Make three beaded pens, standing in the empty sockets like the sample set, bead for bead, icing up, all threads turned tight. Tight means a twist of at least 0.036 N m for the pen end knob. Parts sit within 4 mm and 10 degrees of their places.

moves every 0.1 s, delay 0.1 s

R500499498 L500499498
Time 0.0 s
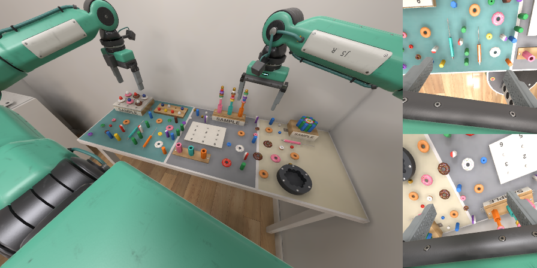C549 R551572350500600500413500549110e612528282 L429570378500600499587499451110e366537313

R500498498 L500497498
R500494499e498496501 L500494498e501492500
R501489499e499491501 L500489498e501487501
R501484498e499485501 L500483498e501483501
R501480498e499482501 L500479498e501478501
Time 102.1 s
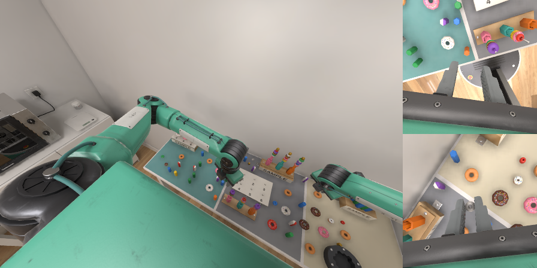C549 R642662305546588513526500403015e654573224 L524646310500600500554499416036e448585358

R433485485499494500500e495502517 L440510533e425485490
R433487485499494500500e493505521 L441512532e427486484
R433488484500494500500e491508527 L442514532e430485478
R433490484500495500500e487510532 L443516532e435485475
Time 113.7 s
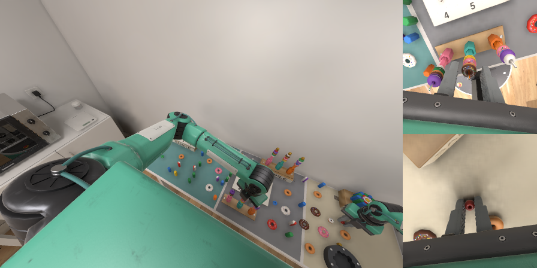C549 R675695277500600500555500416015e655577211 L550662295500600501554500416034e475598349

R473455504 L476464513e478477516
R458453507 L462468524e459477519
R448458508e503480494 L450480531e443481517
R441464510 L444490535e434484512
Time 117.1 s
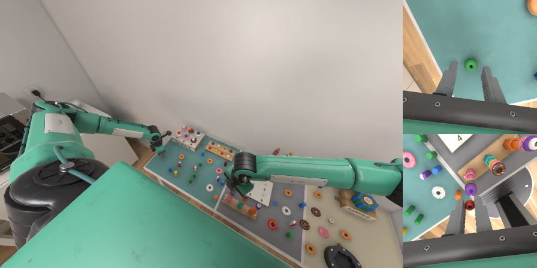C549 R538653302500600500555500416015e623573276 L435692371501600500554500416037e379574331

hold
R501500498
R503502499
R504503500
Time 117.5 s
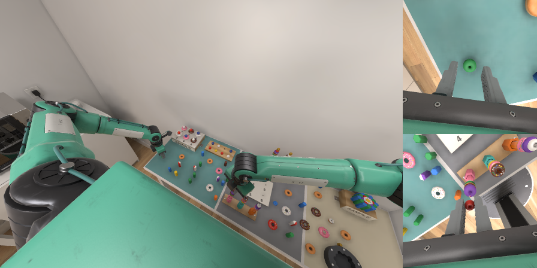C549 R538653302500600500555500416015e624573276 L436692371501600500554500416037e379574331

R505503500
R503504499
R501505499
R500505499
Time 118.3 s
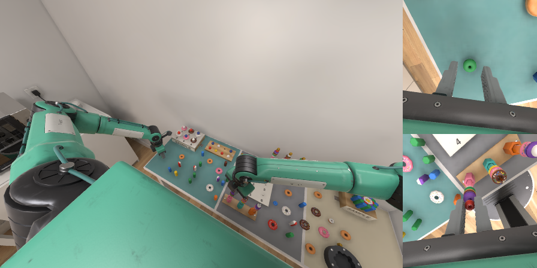C549 R539657302500600500555500416015e624576275 L435692371501600500554500416037e379574331

hold
hold
hold
L500503499
R500500499 L500508498500500501500
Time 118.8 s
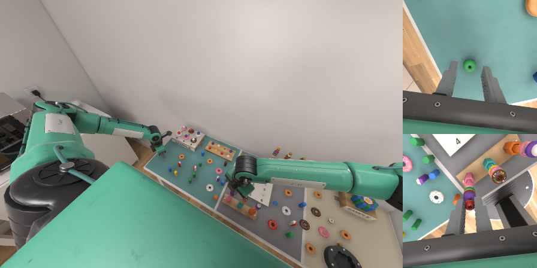C549 R539657302500600500555500416015e624576275 L435692371501600500554500416037e379574331

R500503499 L500510498
R499507500 L500509499
R499507499 L500506499
R500504499500500499512 L500503498500500500478
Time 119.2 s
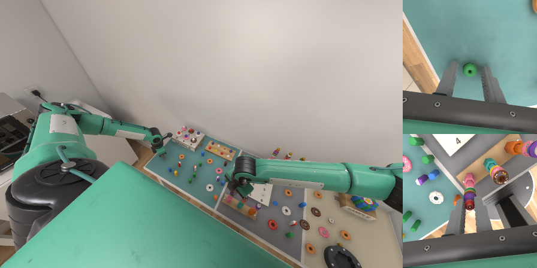C549 R539660302500600500555500416015e623577275 L435697371500600500554500416037e381576332

hold
R500500499500500500500
hold
R501498499 L500497499
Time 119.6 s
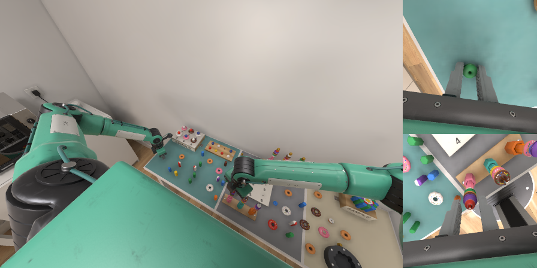C549 R539660302501600500555500416027e623577275 L435697370500600500554500416020e381576332

R503492501 L501489499500500500492e499493501
R506486505 L503478497
R515486517501498498500 L512465491
R525491530502495496500e505483500 L523456484
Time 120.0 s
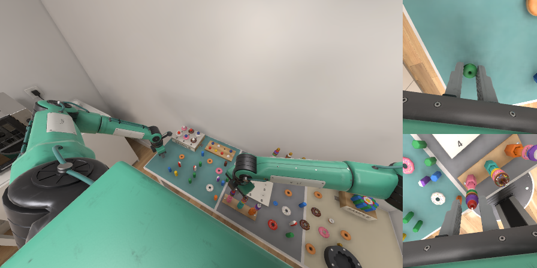C549 R542656306501600500555499417027e624574275 L437689369500600500554500416020e379572331

R534497540504493495500e503482501 L536455477
R537502544505492494503 L545460471
R539506546507490493500 L551466467500500500500
R538509544507489492500 L552471466
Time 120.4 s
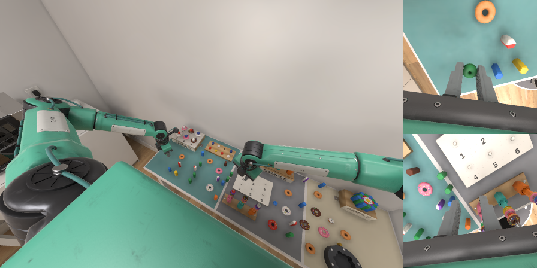C549 R554656322508600506563500423030e625569275 L452674361500600500554500416020e378569330

R537512544508488492500 L554475465
R536514545509488492500e495500505 L555477464e531509525
R535517544509488492500 L556480463
R534519544509488492500 L556481463
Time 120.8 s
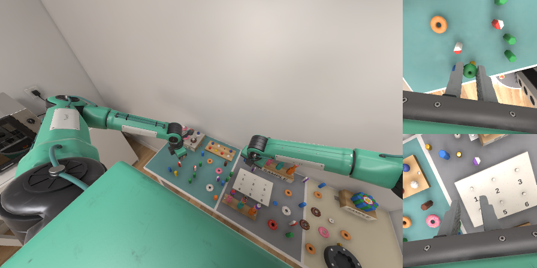C549 R569662340517597519575500434030e625569276 L474664347500600500554500416020e386573338

R533524541509489493500 L556484463
R531528539510489494500 L556485463e556515527
R528534535509490495500 L557486463
R523537531508491496500e486525504 L558487462
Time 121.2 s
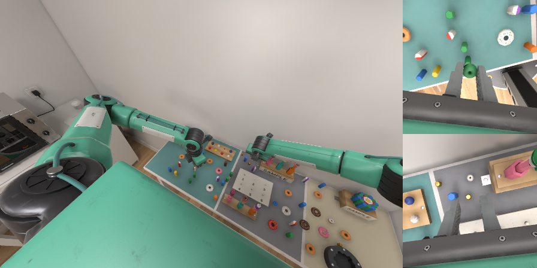C549 R583673358522592533585499447030e622574277 L497658332500600500554500416020e406579349

R516537522506493497500e484525505 L557489462
R509534513504496498500 L557489462
R503526505503498500500 L557490462
R501517500 L557492462
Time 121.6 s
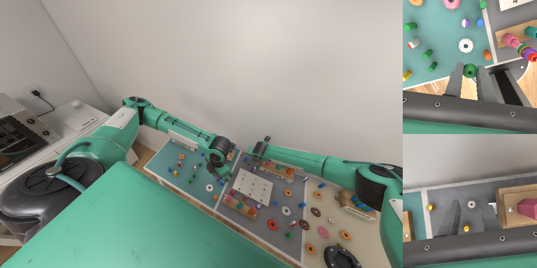C549 R589687366522589541589499454030e616583278 L521653317500600500554500416020e434586356

R500508499501500500500 L557493462e573510495
L557494463e571507490
L557495463e569507485
L554498464e563508480
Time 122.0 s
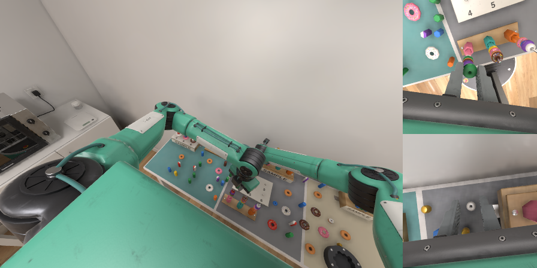C549 R589691367522588542589500454030e614587278 L544651302499600500554501416020e464591355

L548500468
L539503474
L526506483
L515506490
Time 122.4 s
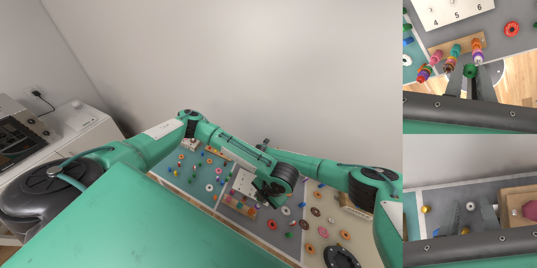C549 R589691367522588542589500454030e614587279 L563652290499600500554501416020e487594347

L506504496
hold
hold
L499499499
hold
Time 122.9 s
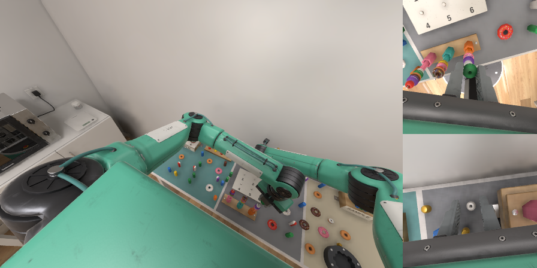C549 R589691367522588542589500454030e614587279 L566653288500600500554500416020e492595344

hold
R499498499 L498500499
R498498500
hold
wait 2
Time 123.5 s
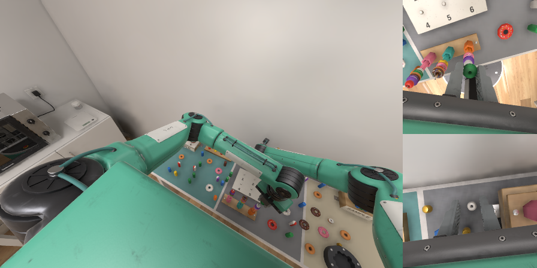C549 R588691367522588542589500454030e614587279 L566654288500600500554500416020e491595344

hold
L497500499
L495502498
L494503497
L494502497
L496503498
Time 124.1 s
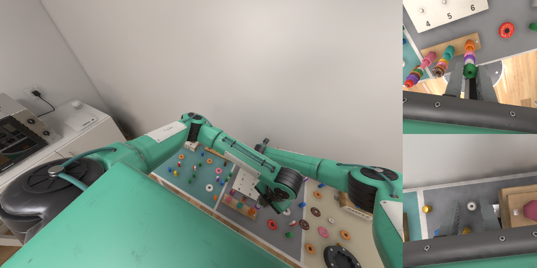C549 R588691367522588542589500454030e614587279 L564655288500600500554500416020e491596344

L498505499
L499506499
L499505499
L499504499
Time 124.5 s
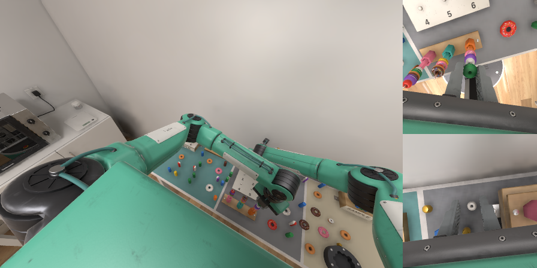C549 R588691367522588542589500454030e614587279 L564657288500600500554500416020e490597344

hold
hold
hold
R500504498
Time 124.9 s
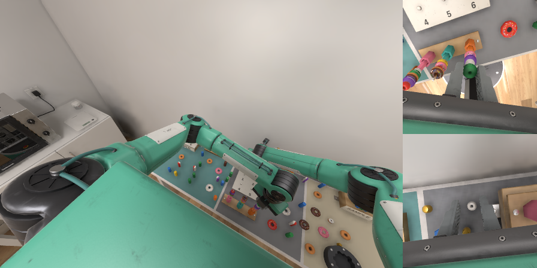C549 R588691367522588542589500454030e614587279 L564658287500600500554500416020e490598343

R500509498500499500500 L500500500
R500511498 L500503499
R500509499 L499507499
R499506499 L499507499
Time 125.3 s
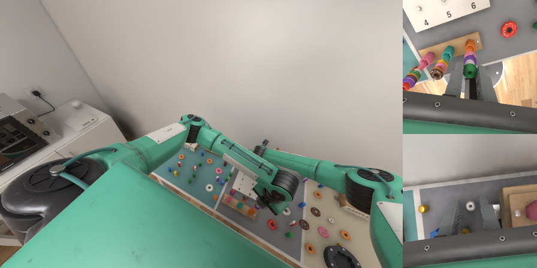C549 R589694367521588542589500455030e612590278 L564659287500600500554500416020e490599343

R499503499 L499504499
hold
hold
R500501500500500501479 L500500500499500500513
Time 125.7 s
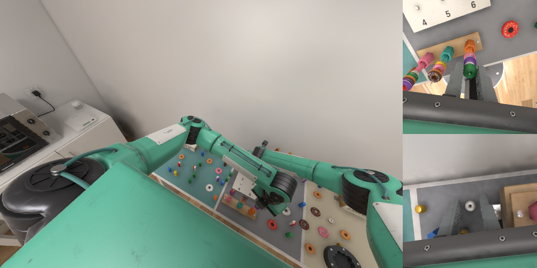C549 R589696367522588542589500455030e612591279 L564661288500600500554500416020e490599343

hold
R499501500
hold
L499498500
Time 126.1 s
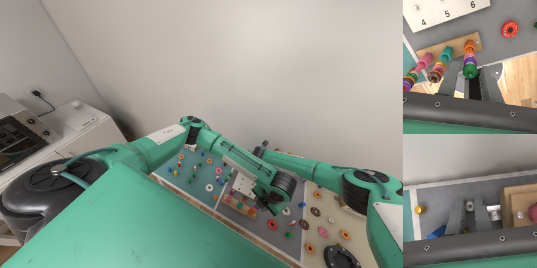C549 R589696367521588542589500455015e612591279 L564661288500600499554500416033e489599343

L499491500
L497482504
L492476515e490483514
L485474529
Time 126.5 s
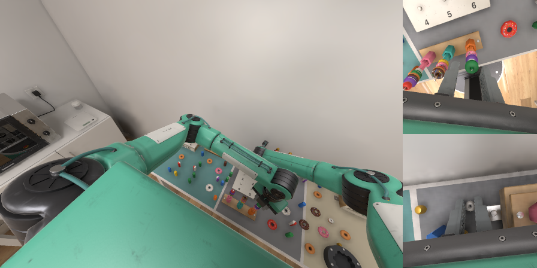C549 R589696367521588542589500455015e612591279 L563656289500600499554500416033e489598344

L480476541
L477481548
L476487550501501500500
R499499499 L476490552
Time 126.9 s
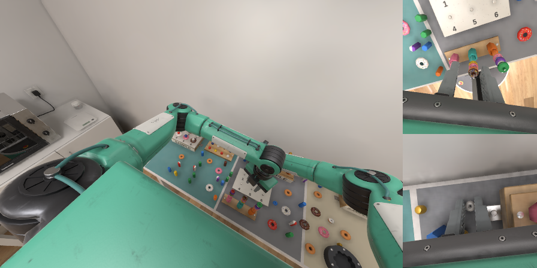C549 R589695367521588542589500455015e612590278 L554647309500600500553500416033e473588354

R499493498 L476492551500501500500
R499483498e504488502 L476493552500501500500e459485511
R498469494e510478501 L475494552e461484509
R494460488 L475495551
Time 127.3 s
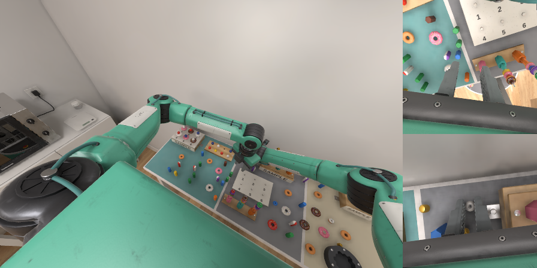C549 R588691366521588542589500455015e614588278 L545644328500600500552499415033e459584357

R490457480 L476497551
R486457472 L477498550500501500500
R483461465e518473492 L477499550
R480465461 L477500549501501500500
